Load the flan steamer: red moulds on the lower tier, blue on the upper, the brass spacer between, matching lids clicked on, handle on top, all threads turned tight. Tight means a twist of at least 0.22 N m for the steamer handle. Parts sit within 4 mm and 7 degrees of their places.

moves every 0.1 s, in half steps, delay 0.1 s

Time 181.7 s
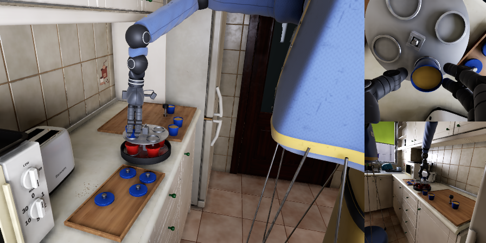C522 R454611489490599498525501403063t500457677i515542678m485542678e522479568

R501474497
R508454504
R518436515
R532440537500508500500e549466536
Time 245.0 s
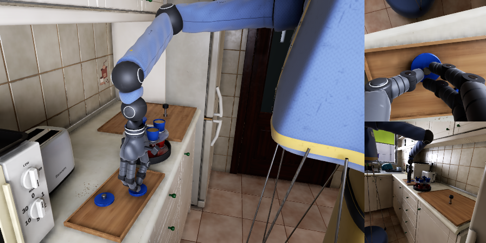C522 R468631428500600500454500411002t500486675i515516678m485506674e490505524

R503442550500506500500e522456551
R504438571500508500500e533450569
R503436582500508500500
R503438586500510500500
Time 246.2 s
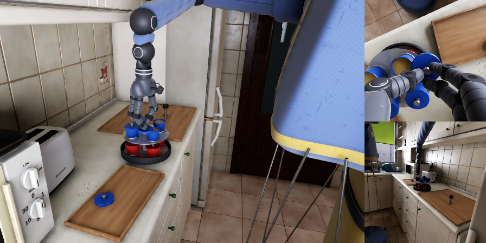C522 R469595479499600500437499422002t500486675i515515678m485506674e519472564

R502496529
hold
R500502500
hold
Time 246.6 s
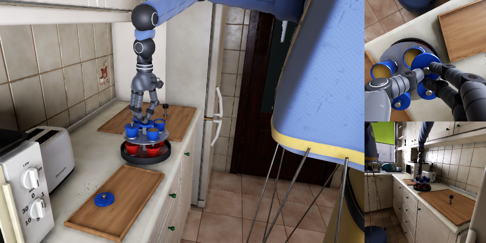C522 R469595481500600500437500423002t500486675i515515678m485506674e521471566

hold
R513498506
R524502513
R532514518
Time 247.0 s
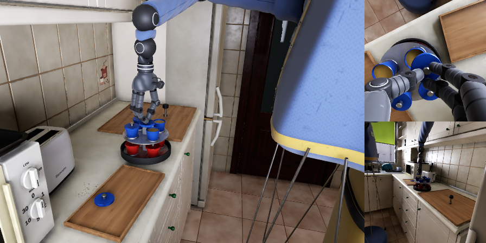C522 R472596483500600500437500423002t500486675i515516678m485506674e523471568

R531526517498500501500
R521530512
R507528502e505518507
R501522496
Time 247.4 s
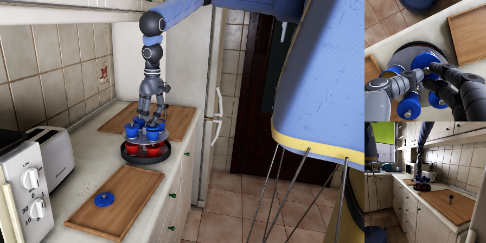C522 R475602486500600499437499423002t500486675i515516678m485506674e526475571

R500516494
R503508497
hold
hold
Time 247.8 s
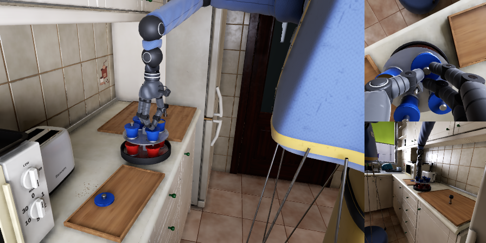C522 R475604485500600499437499423002t500487675i515516678m485506674e526477571

hold
R501508497
R501514497
R501520497
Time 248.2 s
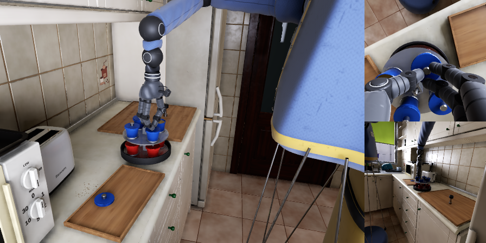C522 R475604485500600499437499423002t500487675i515516678m485506674e526477571

R502524499t500511496i500487496m500499500
R500528500
R500532500
R500534500
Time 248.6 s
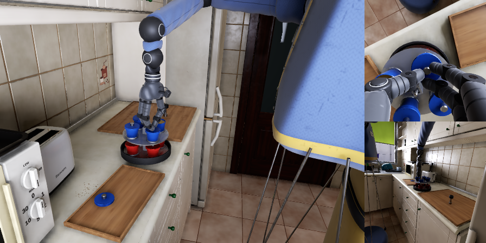C522 R475604485500600500436500423001t500487675i515516678m485505674e525478571

hold
hold
R499532498
R501522497
R502514499
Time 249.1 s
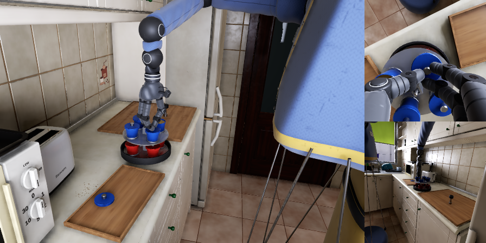C522 R475604485500600500436500423001t500487675i515516678m485505674e525478571

R502506499
R501500497
R501496497
R501494497
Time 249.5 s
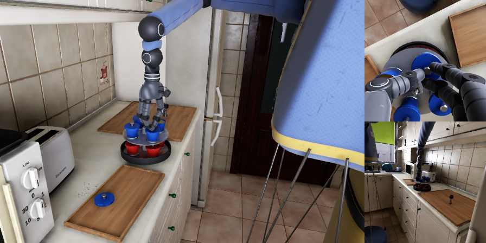C522 R475604486500600500437500423001t500488675i515516679m485505674e526477571

hold
hold
hold
Rt500505498i500493498
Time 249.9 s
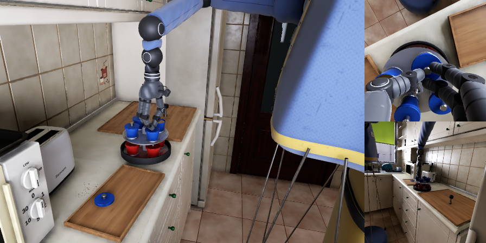C522 R475604486500600499437499423001t500488676i515516679m485505674e526477571

Rt500499500i500499500
Rt500498500i500501500m500502500
Rt500498500i500503500m500503500
Rt500497500i500504500m500505501
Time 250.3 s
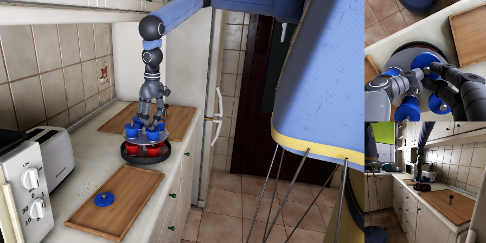C522 R475604486500600499437499423005t500485676i515518679m485507674e526477571

Rt500492500i500508500m500511502
Rt500490500i500508499m500512502
Rt500489501i500508500m500511503
Rt500492501i500506500m500507502
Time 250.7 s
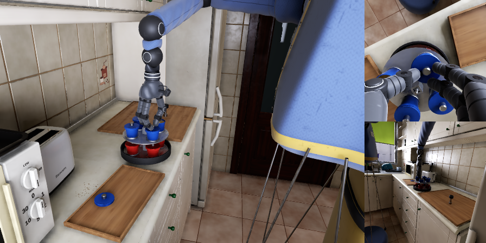C522 R475603486500600499437499423022t500477676i515524678m485518676e526477571

Rt500494501i500503500m500504502
Rt500497501i500499500m500503501
Rt500504499i500496499m500498499
R501490497t500512497i500492498m500494498
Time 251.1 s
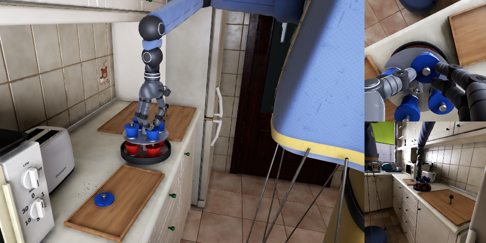C522 R475603486500600499437499423026t500474676i515524677m485521677e526477571

R501476497t500515495i500490497m500491497e504482501
R494466483500498500500m500492498
R485464459500494500500t500494502i500503502m500506502
R473478435502486499500t500490504
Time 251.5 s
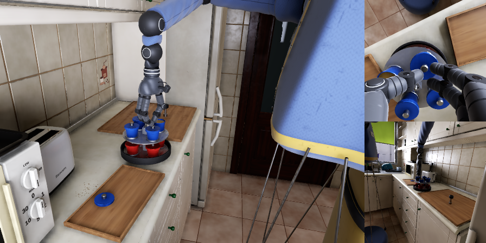C522 R474598482500600499438499422008t500485673i515517676m485514676e524473569

R463500418502476499500e436500438
R459522408500470500500m500504501e431514431
R460530406500472500500e432522427
R461532408501474502500e435524425
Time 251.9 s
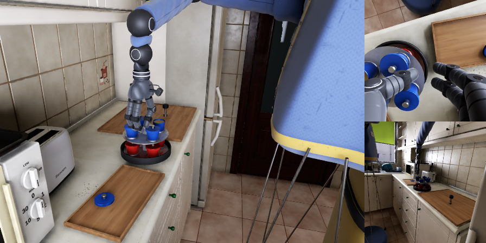C522 R466601465501600500453500411024t500476676i515523678m485522678e510474554

R460532406501474502500e435528419
R461532408501474502500e443526423
R460532406498474501500e445528417
R460534406498474501500e451532420
